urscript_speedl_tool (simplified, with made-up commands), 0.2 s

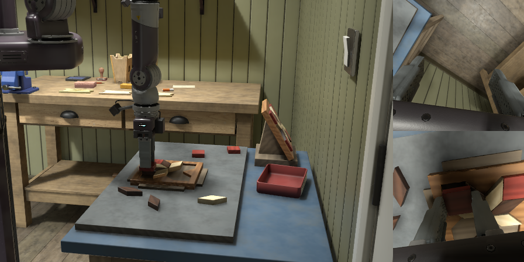R -125 412 1188, 1 100 0, 11 0 99, 38. L -166 145 1720, 0 100 0, -32 0 95, 94. Base. Camera 488, 0 27 96, 100 -1 0

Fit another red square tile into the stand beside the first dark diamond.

right: speedl(in_tool([0.001, -0.017, 0.016, 0.00, 0.01, 0.18]), a=5)
right: rq_move(162)
left: speedl(in_tool([-0.002, 0.000, 0.001, 0.00, 0.00, 0.00]), a=5)
left: rq_move(0)
set_base([0.000, 0.000, 0.00])
